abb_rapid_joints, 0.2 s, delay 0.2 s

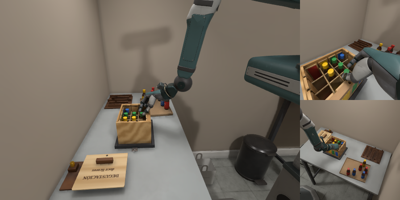R joints -64 63 108 -42 52, 286 543 915, -26 56 -79, 91 42 0, 15, tips 16 26 125, 16 66 126, 7 44 69. Torso joints 810. Base. Camera -320 537 1254, 91 -5 -42, -6 -100 -1
MoveAbsJ [-63.9,63.0,108.2,-42.2,52.5], vmax, fine, tool0;
g_MoveTo 14.7;
Set_thumb [15.7,25.6,124.8];
Set_index [15.6,66.5,126.2];
Set_middle [6.7,44.1,68.8];
Set_torso [810.2];
Set_base [0.0,0.0,0.0];

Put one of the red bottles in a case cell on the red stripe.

MoveAbsJ [-62.4,58.1,111.2,-39.2,49.5], vmax, fine, tool0;
g_MoveTo 14.9;
Set_thumb [15.5,26.1,123.8];
Set_index [15.6,67.9,125.2];
Set_middle [6.7,44.1,71.6];
